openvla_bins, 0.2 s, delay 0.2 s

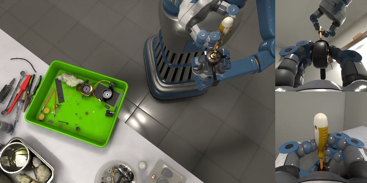R 197 -140 504, 64 74 -20, -75 66 3, 12, tips 0 -18 107, 15 17 109, -15 16 109. L 222 -97 642, -18 -22 -96, -98 4 18, 22, tips 0 23 115, 15 -22 117, -15 -22 117. Camera 901, 0 -31 -95

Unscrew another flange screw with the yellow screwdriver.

127 127 129 128 128 125 0 128 128 128 128 128 128 128 128 128 127 127 128 133 134 150 16 128 128 128 128 128 128 128 128 128
